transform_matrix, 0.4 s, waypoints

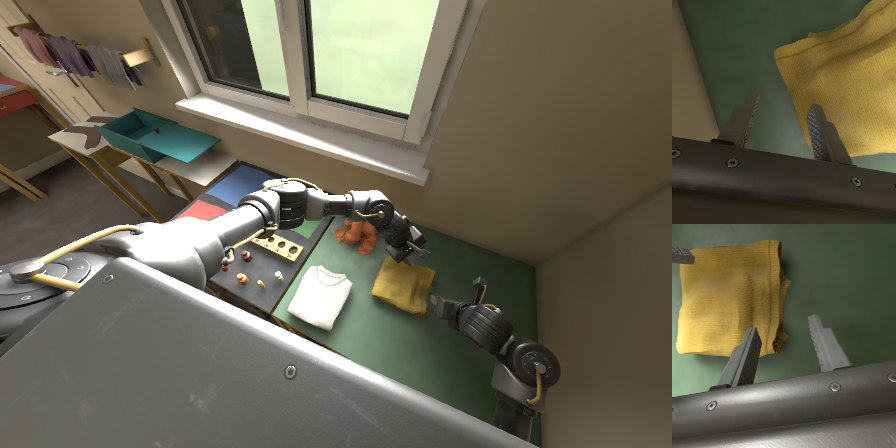R 439 -188 116, 52 14 -84, 17 -98 -5, 50. L 558 -82 117, 23 -50 -83, -68 53 -51, 51. Base. Head 22 53. Camera 119 29 787, 56 23 -80, 38 -93 0
right matrix: 0.839 0.168 0.518 0.439 0.113 -0.984 0.135 -0.188 0.533 -0.055 -0.844 0.116; gripper: 0.050
left matrix: -0.699 -0.677 0.230 0.558 -0.682 0.534 -0.501 -0.082 0.217 -0.506 -0.835 0.117; gripper: 0.051
base: 0.000 0.000 0.000
head: 0.384 0.925

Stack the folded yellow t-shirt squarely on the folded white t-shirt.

right matrix: 0.626 0.551 0.552 0.459 0.549 -0.814 0.190 -0.209 0.554 0.184 -0.812 0.119
left matrix: -0.345 -0.897 0.277 0.555 -0.861 0.185 -0.474 -0.005 0.374 -0.402 -0.836 0.126
base: 0.000 0.000 0.001
head: 0.382 0.925
